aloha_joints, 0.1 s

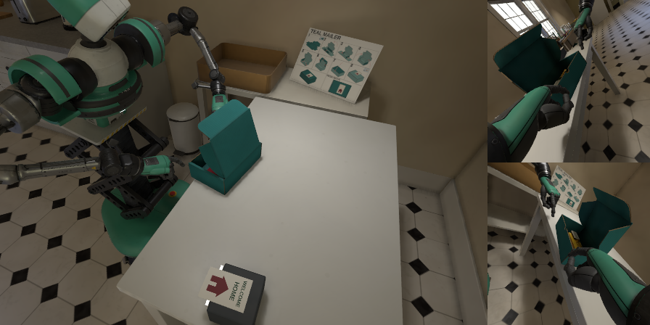R joints 69 86 -86 137 76 -24 -4, 373 -136 807, 7 23 -97, 57 79 22, 0, tips 33 77 95, 28 110 121, 6 40 64, -10 37 59, -22 38 55. L joints 29 96 -49 129 127 -19 -64, 388 215 795, 15 -22 -96, -49 83 -27, 0, tips 33 -78 95, 29 -110 121, 5 -40 64, -10 -38 59, -22 -38 54. Torso joints 187. Base. Camera 867 -608 1476, -29 66 -69, 92 40 1
[0.507, 1.677, -0.856, 2.255, 2.214, -0.324, -1.123, 0.00, 0.033, -0.078, 0.095, 0.029, -0.110, 0.121, 0.005, -0.040, 0.064, -0.010, -0.038, 0.059, -0.022, -0.038, 0.054, 1.210, 1.497, -1.493, 2.397, 1.318, -0.412, -0.067, 0.00, 0.033, 0.077, 0.095, 0.028, 0.110, 0.121, 0.006, 0.040, 0.064, -0.010, 0.037, 0.059, -0.022, 0.038, 0.055, 0.187, 0.000, 0.000, 0.000]

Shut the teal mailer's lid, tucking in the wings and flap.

[0.507, 1.646, -0.893, 2.222, 2.268, -0.301, -1.198, 0.00, 0.034, -0.078, 0.095, 0.029, -0.110, 0.121, 0.005, -0.040, 0.064, -0.010, -0.037, 0.058, -0.022, -0.038, 0.054, 1.137, 1.416, -1.500, 2.431, 0.921, -0.406, 0.287, 0.00, 0.033, 0.077, 0.095, 0.028, 0.110, 0.121, 0.005, 0.040, 0.064, -0.010, 0.038, 0.059, -0.022, 0.038, 0.055, 0.187, 0.000, 0.000, 0.000]
